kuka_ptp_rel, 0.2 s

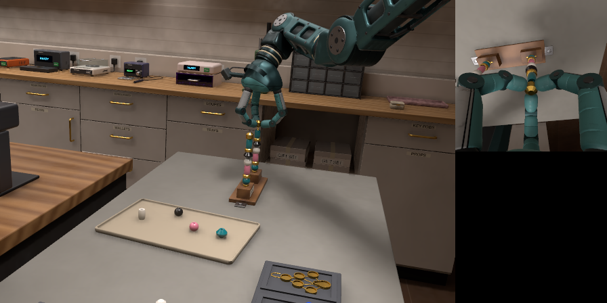R joints 63 48 51 41 -108 84, 375 -438 1025, 0 0 -100, -73 -68 0, 13, tips 0 -15 136, 13 7 136, -13 8 136. Torso joints 811. Camera 377 664 1265, 6 -96 -27, -99 -8 6

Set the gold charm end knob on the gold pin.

PTP_REL {A1 0.01, A2 0.16, A3 -1.26, A4 -0.22, A5 0.83, A6 -0.75}
GRIP(0.0)
